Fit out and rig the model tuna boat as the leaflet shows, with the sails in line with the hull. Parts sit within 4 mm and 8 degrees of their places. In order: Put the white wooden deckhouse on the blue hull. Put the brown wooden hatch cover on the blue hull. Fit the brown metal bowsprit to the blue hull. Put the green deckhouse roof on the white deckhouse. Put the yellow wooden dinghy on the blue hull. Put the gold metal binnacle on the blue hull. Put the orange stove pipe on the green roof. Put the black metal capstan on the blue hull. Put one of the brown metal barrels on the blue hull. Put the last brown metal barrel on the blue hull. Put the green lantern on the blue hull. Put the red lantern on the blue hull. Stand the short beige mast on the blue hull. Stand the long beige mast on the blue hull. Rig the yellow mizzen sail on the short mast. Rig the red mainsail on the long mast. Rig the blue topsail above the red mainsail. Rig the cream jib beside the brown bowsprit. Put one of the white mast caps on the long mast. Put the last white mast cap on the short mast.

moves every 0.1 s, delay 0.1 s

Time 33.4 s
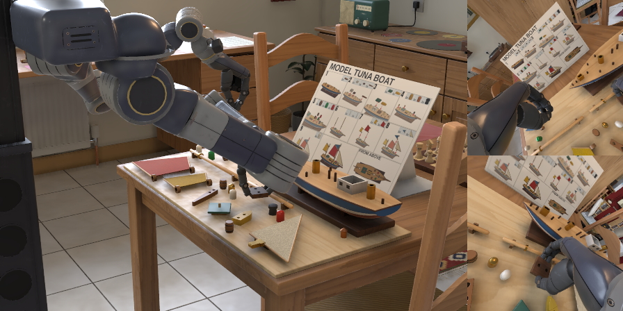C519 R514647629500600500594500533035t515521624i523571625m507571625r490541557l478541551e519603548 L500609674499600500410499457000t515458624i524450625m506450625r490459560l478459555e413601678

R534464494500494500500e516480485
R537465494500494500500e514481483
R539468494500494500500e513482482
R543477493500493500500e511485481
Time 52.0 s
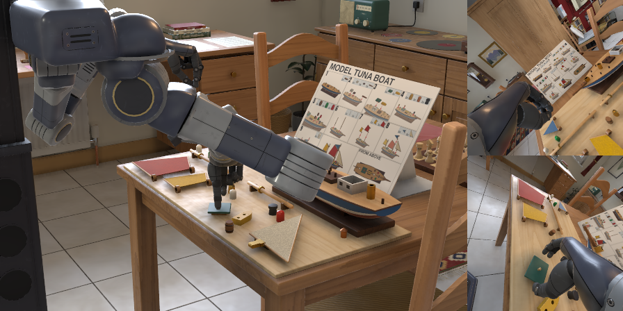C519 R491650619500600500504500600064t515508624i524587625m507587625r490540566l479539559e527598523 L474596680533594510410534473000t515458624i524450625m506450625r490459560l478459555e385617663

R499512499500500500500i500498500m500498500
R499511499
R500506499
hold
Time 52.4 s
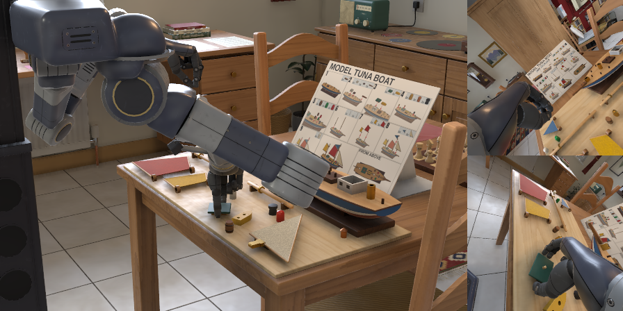C519 R491655619500600499504501600060t515509624i524585625m507585625r490540566l479539559e525600523 L474596680533594510410534473000t515458624i524450625m506450625r490459560l478459555e385617663

hold
Rt500505500i500495500m500496500
Rt500506500m500495500
Ri500495500m500495500
Rt500499500i500500501m500499500
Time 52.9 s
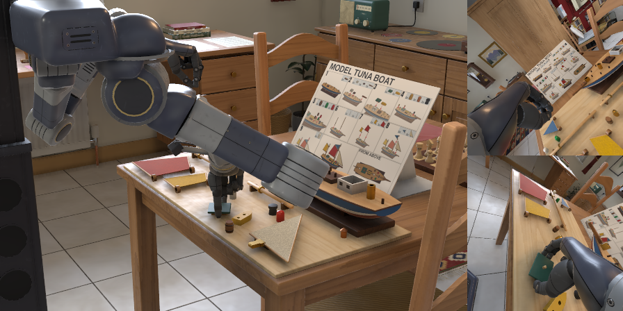C519 R491655619500600500504500600053t515512624i524581625m507581625r490540566l479539559e525600523 L474596680533594510410534473000t515458624i524450625m506450625r490459560l478459555e385617663

Rt500506500i500497500m500498500r500500499
Rt501514499i499494499m500495499r500500497l500500498
Rt501519498i499491499m500493499
Rm499492498r500500497l501500497
Rt501518497i499490499m499491498r500500497
Rl501501498
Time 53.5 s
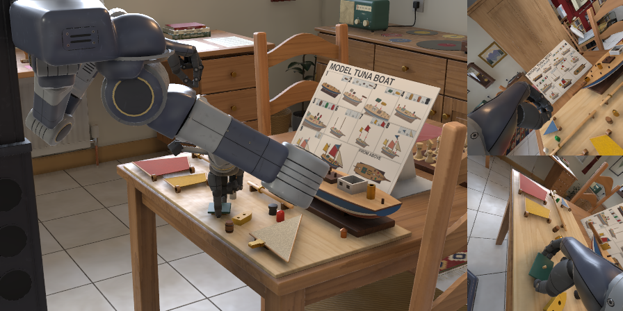C519 R491655619500600500504500600051t515514624i524580625m506581625r490540563l479540556e525600523 L474596680533594510410534473000t515458624i524450625m506450625r490459560l478459555e385617663

Rr500500497l500500498
R500498499
R501489499r500501497l500500498
R505480499500499500500
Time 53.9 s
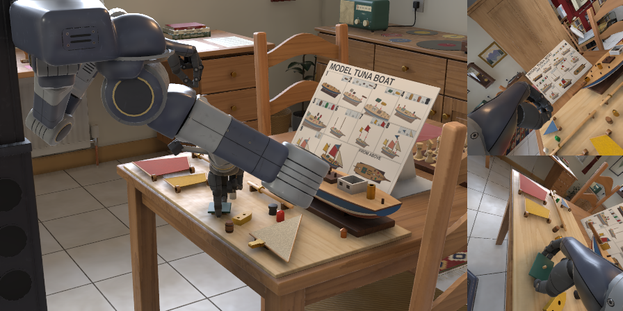C519 R491655619500600499504501600051t515514624i523580625m506580625r490540560l479540554e525600523 L474596680533594510410534473000t515458624i524450625m506450625r490459560l478459555e385617663

R519478496499495499500r500501498l500501498
R534481494499492498500e514467488
R545483493499490497500r500501498l500501498e513464485
R548483493499489497500e509470485
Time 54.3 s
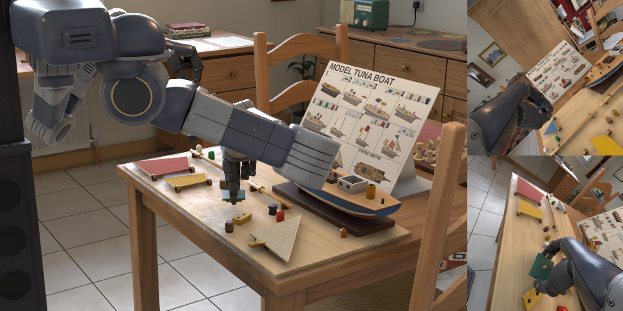C519 R501646618502600498496502600051t515514624i523580625m506580625r490541557l478541552e530591520 L474596680533594510410534473000t515458624i524450625m506450625r490459560l478459555e385617663

R549483493499488497500
R549483492498488497500
R548483492498488497500
R548484492498488498500
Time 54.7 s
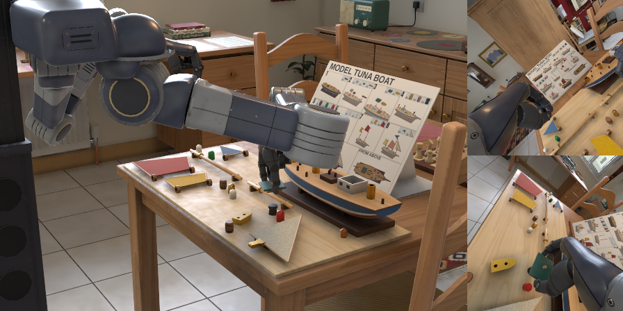C519 R523639615507600497479505598051t515514624i523580625m506580625r490542556l478541551e532581514 L474596680533594510410534473000t515458624i524450625m506450625r490459560l478459555e385617663

R548484492498488497500
R548484493499488497500
R548484493499488497500e503491512
R548484492498489496500
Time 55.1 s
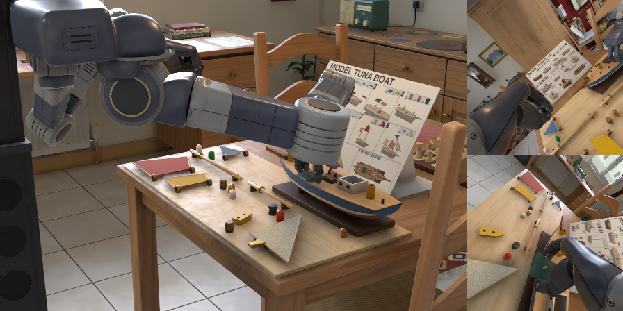C519 R545632612511599496462508592051t515514624i523580625m506580625r490542556l478541551e533579515 L474596680533594510410534473000t515458624i524450625m506450625r490459560l478459555e385617663

R545485493498490496500
R539488494498490497500
R525498495499493498500t500517498i500490499r499501500
R511507497
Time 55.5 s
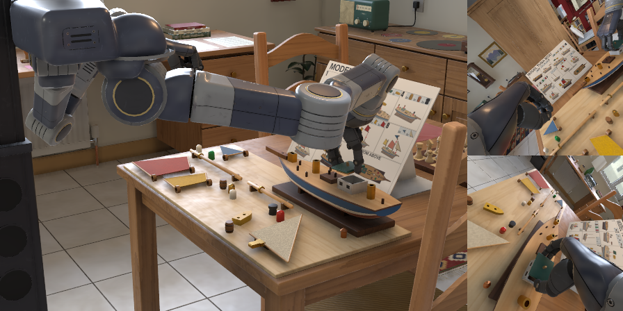C519 R564626609516599496449512585051t515514624i523580625m506580625r490542556l478541551e534574523 L474596680533594510410534473000t515458624i524450625m506450625r490459560l478459555e385617663

R503507498
hold
hold
hold
R498502500500500498500
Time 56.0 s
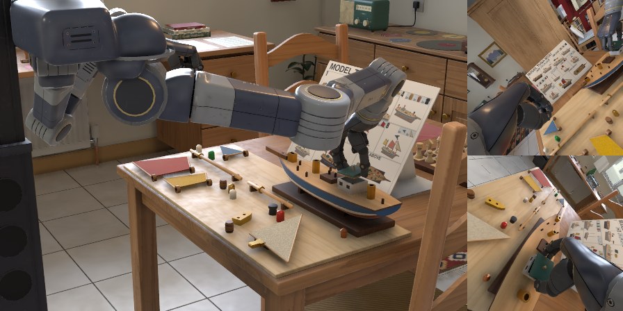C519 R565629609517599496448512585051t514514624i524580625m506580625r490543556l478541551e534575524 L474596680533594510410534473000t515458624i524450625m506450625r490459560l478459555e385617663

R498503500499501496500
R498504499
R499504499
R498503499
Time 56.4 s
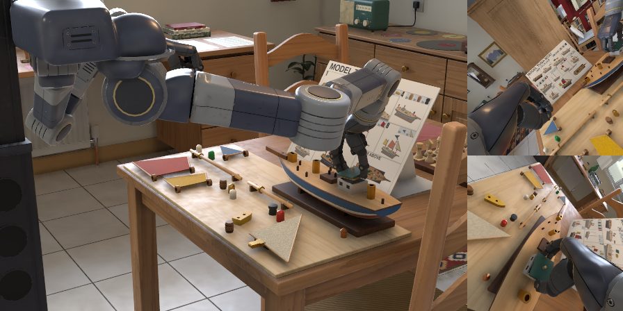C519 R565630609520598495450515585051t514514624i524580625m506580625r490543556l478541551e534576524 L474596680533594510410534473000t515458624i524450625m506450625r490459560l478459555e385617663

hold
R497500499
R496500500
R498500499501500504500t502518497i499491499m500491499e500500503
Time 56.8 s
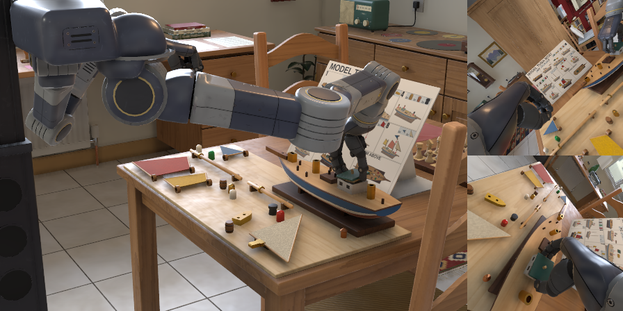C519 R565631609520598495450515585051t514514624i524580625m506580625r490543556l478541551e534576523 L474596680533594510410534473000t515458624i524450625m506450625r490459560l478459555e385617663

R501501499503500509500e500503508
R503502499503500511500
R503502498503500511500
R502501499502500507500
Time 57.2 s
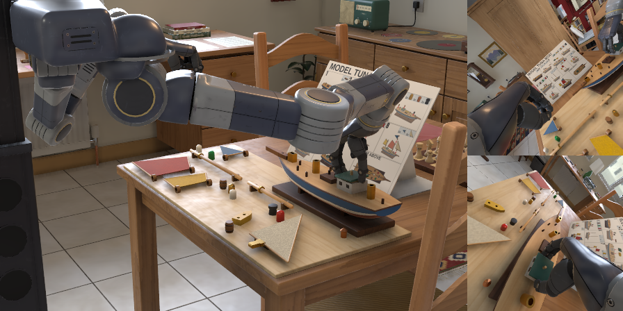C519 R564632609509600498448507585051t514514624i524580625m506580625r490543556l478541551e534578526 L474596680533594510410534473000t515458624i524450625m506450625r490459560l478459555e385617663

R500500499
hold
hold
R500501499
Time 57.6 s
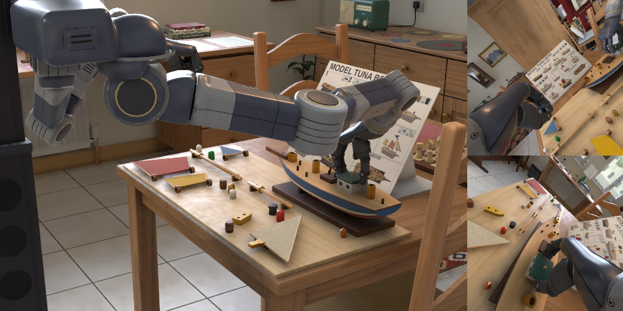C519 R565632609503600499448502585051t515514624i524580625m506580625r490543556l478541551e533579528 L474596680533594510410534473000t515458624i524450625m506450625r490459560l478459555e385617663

R500503499t501514498i499493499m500493498
Rt500505500i500498500m500498500
Rt500499500i500501500m500501500
Rt500498500i500502500m500502500
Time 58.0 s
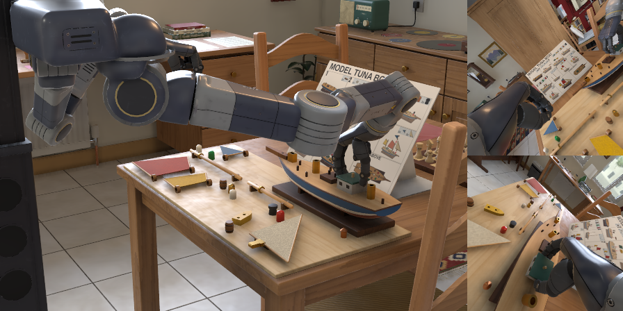C519 R565633609503600499448502585052t514513624i524580625m506580625r490543556l478541551e533579528 L474596680533594510410534473000t515458624i524450625m506450625r490459560l478459555e385617663

Rt500497500i500503500m500503500
Rt500496500i500504500m500504500
Rt500496500i500504500r500499502l500500503
Rr500498506l500499503
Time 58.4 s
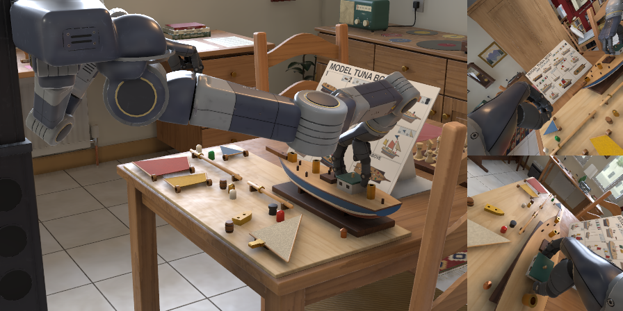C519 R565633609503600499448502585060t514509624i524584625m506584625r490543556l478541551e533579528 L474596680533594510410534473000t515458624i524450625m506450625r490459560l478459555e385617663

Rt501499500r500499504l501498506
Rl500499503
Rr500500502l500500503
hold
Rr500500502l501500502
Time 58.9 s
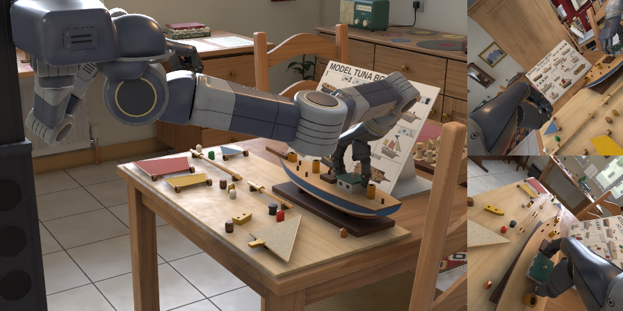C519 R565633609503600499448502585063t515508624i524586625m506585625r490541562l478540557e533579528 L474596680533594510410534473000t515458624i524450625m506450625r490459560l478459555e385617663

R499498499r500500502 L500500498
R499493499r500500502l501500501 L503505491500503501500t500499500i499500500m500500499r500501502l501500501
R500487499r500500502l500500501 L507511481500507503500t500502500i500496500m500496500r500500502l500500502e502502498
R500483499 L511517472501510504500t500505501i501493501m500493501r500499503e504504497
R500481498r500499501l500499501 L514521465501512505500t499505501i500495500m500494501r500500503l500500502
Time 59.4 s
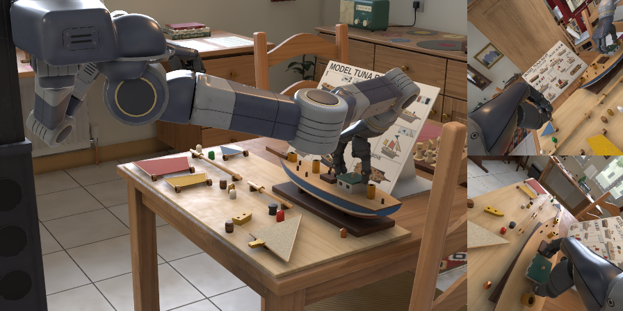C519 R565630609503600499448502585063t515508624i524586625m506585625r490541565l478540559e534578528 L475598676531595508408532478000t515459624i524448625m506449625r490459562l478460556e385617663

R503479492 L516523461501514505500t500505501i500495500m500494501r500500502
R508479485 L516524459501514505500t500504500m500497500r500500502l500500501
R512482478 L516524458501514505500t500504500i500496500m500496500r500501501l500500501
R514487475e501490492 L517524458501515506500i500497500r500501501e514503501
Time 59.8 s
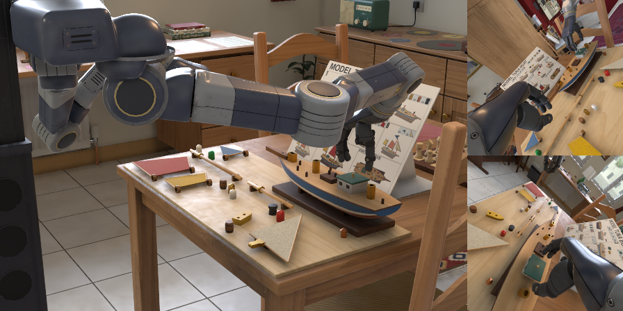C519 R567622606503600499448502586063t515508624i524586625m506585625r490540566l478539560e534574526 L482609660525597504403525497008t515465625i524442625m506441626r490459565l478460558e390621660

R513491477 L517525459501515506500t500504500i500496500m500496500r500501501e515500503
R509493484 L517525460501514505500i500497500l501501501
R504496491 L517525460501514505500t500504500i500496500m500496500
R501498497 L517525459501515505500i500497500
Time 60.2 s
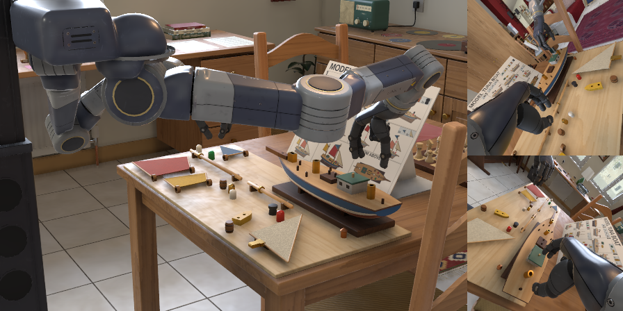C519 R573618596503600499448502585063t515508624i524586625m506585625r490540566l478539560e535571522 L489620642517599501403517519017t515469624i524438625m506437626r490460566l478460559e396622661

L516525459501515505500t501504500i500496500m500497500
L516525459500514505500i500497500m500497500
L517525459500514505500t500504500i500496500m500497500e531495504
L516524460501514505500t500503500m500497500
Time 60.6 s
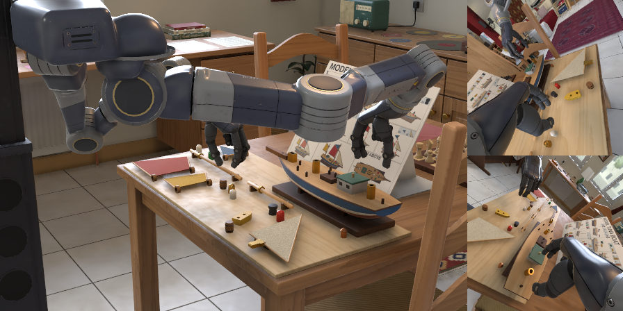C519 R573617596503600499448502585063t515508624i524586625m506585625r490540566l478539560e535571522 L497631624509600499409508540025t515473624i524433625m506433626r490460566l479461559e408622661

L515523463501513505500t500503500i500497500m500497500
L513522468500511504500
L507521480500507502500
L502518492500503500500
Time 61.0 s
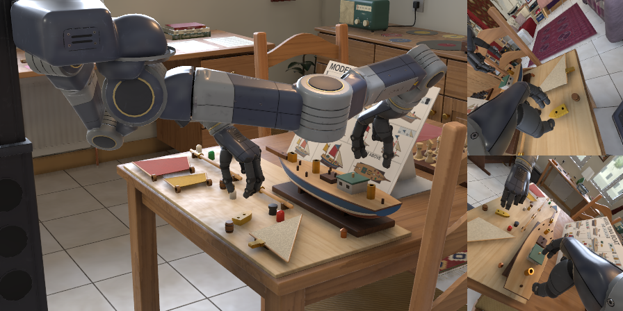C519 R573617596503600499448502585063t515508624i524586625m506585625r490540566l478539560e535571522 L503642608500600500418500557032t515476624i524430625m506430626r490460566l479461559e421620661

L499510499
hold
hold
hold
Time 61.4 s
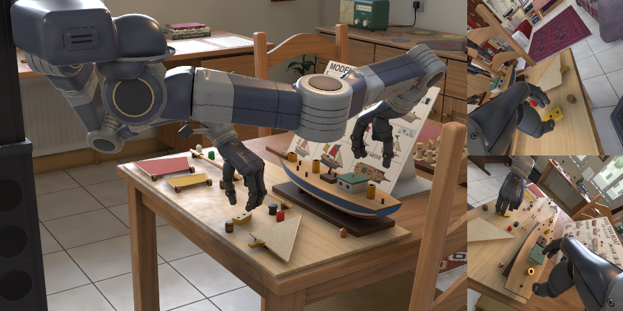C519 R573617596503600499448502585063t515508624i524586625m506585625r490540566l478539560e535571522 L504647606500600500419500559032t515477624i524429625m506429626r490460566l479461559e421621659

hold
hold
R498499500
R497499500 L499500501
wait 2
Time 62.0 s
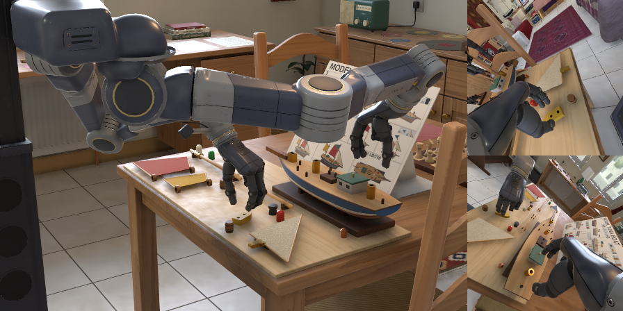C519 R573617596503600499448502585063t515508624i524586625m506585625r490540566l478539560e535571521 L504647606500600500419500559032t515477624i524429625m506429626r490460566l479461559e421621659

R499500500
hold
L499502500
L499507499
L499511499t500499500i500501500m500501500
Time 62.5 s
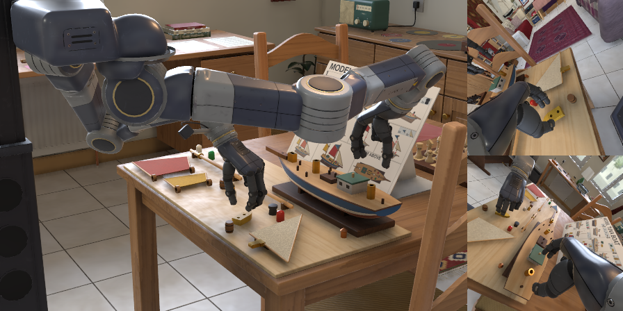C519 R573618596503600499448502585063t515508624i524586625m506585625r490540566l478539560e535571521 L504647606500600500419500559032t515477624i524429625m506429626r490460566l479461559e421621659

L499512499
L499512500t500496500m500502500
L499512500t500492498i499503499m500504498r500500498l500500499
L499509500t500499500i500502500m500501500r500499500l500500501
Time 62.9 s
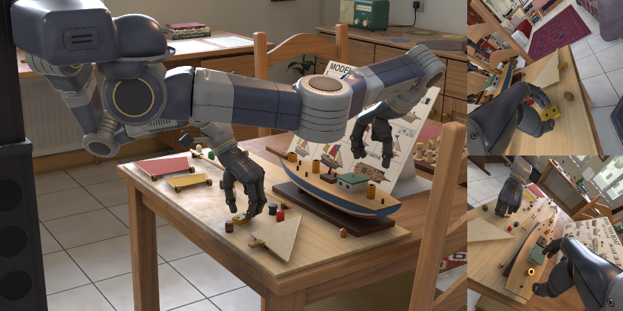C519 R573618596503600499448502585063t515508624i524586625m506585625r490540566l478539560e535571521 L504653606500600500419500559030t515475624i524430625m506430626r490460566l479461559e419623657

Lt500502500i500501500r500500501l500500501
Lr500500501
Lt500498500i500503500m500504500
Lt500496500i500504500m500505500
